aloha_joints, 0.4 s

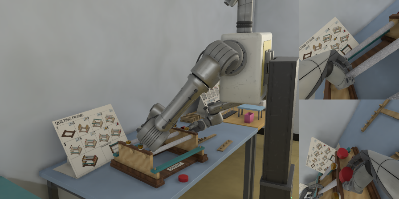R joints -12 51 -18 98 127 -24 26, 457 -325 138, 29 96 -3, 78 -26 -58, 41, tips 14 21 134, 25 78 135, 7 79 135, -11 47 60. L joints 34 25 -72 103 5 -72 69, 547 -6 147, 0 0 -100, -96 27 0, 17, tips 16 -35 134, 27 -68 135, 8 -68 135, -11 -47 60. Torso joints 931. Base. Camera -211 1291 739, 48 -85 -22, -87 -49 -3
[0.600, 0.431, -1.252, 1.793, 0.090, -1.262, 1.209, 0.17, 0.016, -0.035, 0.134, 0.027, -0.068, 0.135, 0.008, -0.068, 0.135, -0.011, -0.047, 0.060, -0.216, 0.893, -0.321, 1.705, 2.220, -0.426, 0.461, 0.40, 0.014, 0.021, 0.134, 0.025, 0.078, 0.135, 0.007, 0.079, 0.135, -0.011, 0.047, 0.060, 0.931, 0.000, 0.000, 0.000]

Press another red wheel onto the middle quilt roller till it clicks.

[0.605, 0.413, -1.258, 1.786, 0.089, -1.267, 1.208, 0.02, 0.021, -0.075, 0.114, 0.022, -0.047, 0.127, 0.006, -0.049, 0.126, -0.011, -0.046, 0.060, -0.202, 0.898, -0.357, 1.728, 2.204, -0.383, 0.485, 0.26, 0.018, 0.063, 0.119, 0.023, 0.058, 0.130, 0.006, 0.058, 0.128, -0.011, 0.046, 0.060, 0.931, 0.000, 0.000, 0.000]
